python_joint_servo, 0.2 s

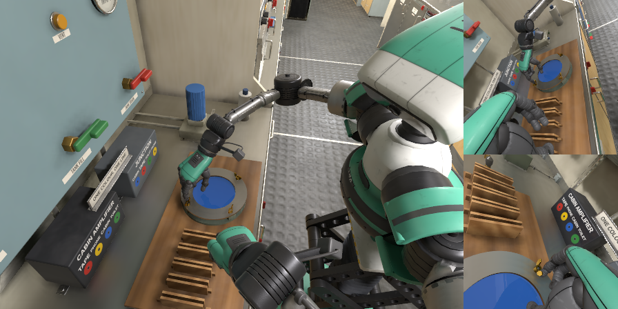R joints 79 41 -78 101 70 -56 12, 525 -33 62, 1 0 -100, 65 76 1, 25, tips 15 21 124, 13 79 126, 6 43 74, -10 40 66, -21 39 59. L joints 83 93 -58 127 119 -71 -27, 365 254 220, 0 0 -100, -46 89 0, 25, tips 15 -27 124, 23 -67 126, 6 -68 125, -10 -40 66, -22 -39 59. Torso joints 257. Base. Camera 366 493 722, 8 -73 -68, -99 -14 4
right.servo_j([1.373, 0.710, -1.364, 1.771, 1.214, -0.975, 0.201])
right.gripper.move(0.025)
right.move_thumb(0.015, 0.021, 0.124)
right.move_index(0.013, 0.079, 0.126)
right.move_middle(0.006, 0.043, 0.074)
right.move_ring(-0.010, 0.040, 0.066)
right.move_little(-0.021, 0.039, 0.059)
left.servo_j([1.451, 1.624, -1.018, 2.215, 2.071, -1.242, -0.480])
left.gripper.move(0.025)
left.move_thumb(0.015, -0.027, 0.124)
left.move_index(0.023, -0.067, 0.126)
left.move_middle(0.006, -0.068, 0.125)
left.move_ring(-0.010, -0.040, 0.066)
left.move_little(-0.022, -0.039, 0.059)
torso.move(0.257)
base.move(0.000, 0.000, 0.000)

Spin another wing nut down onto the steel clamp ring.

right.servo_j([1.370, 0.702, -1.370, 1.812, 1.183, -0.991, 0.255])
right.gripper.move(0.021)
right.move_index(0.015, 0.070, 0.125)
right.move_middle(0.006, 0.044, 0.074)
left.servo_j([1.451, 1.630, -1.019, 2.216, 2.074, -1.241, -0.484])
left.move_index(0.024, -0.067, 0.125)
left.move_ring(-0.010, -0.041, 0.065)
left.move_little(-0.021, -0.039, 0.059)
base.move(0.000, 0.000, -0.001)
